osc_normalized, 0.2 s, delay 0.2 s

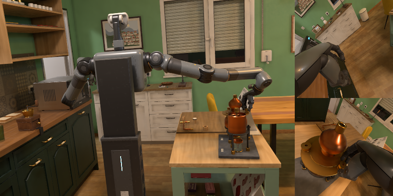R 180 -756 1007, -5 13 -99, 92 39 1, 27, tips 16 25 123, 25 69 125, 6 69 125, -13 40 66. L 522 351 1167, 0 0 -100, -100 9 0, 17, tips 17 -23 108, 26 -69 109, 6 -44 75, -13 -40 67. Base. Camera -1575 -388 1464, 97 14 -20, 13 -99 -8

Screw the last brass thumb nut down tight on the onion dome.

[0.002, 0.000, 0.004, -0.001, -0.004, -0.011, 0.49, 0.006, 0.013, 0.006, 0.001, -0.023, 0.002, 0.000, -0.018, 0.000, 0.000, 0.000, 0.000, 0.000, 0.000, 0.000, 0.000, 0.000, 0.000, 0.65, 0.000, 0.000, 0.000, 0.000, 0.000, 0.000, 0.000, 0.000, 0.000, 0.000, 0.000, 0.000, 0.000, 0.000, 0.000]
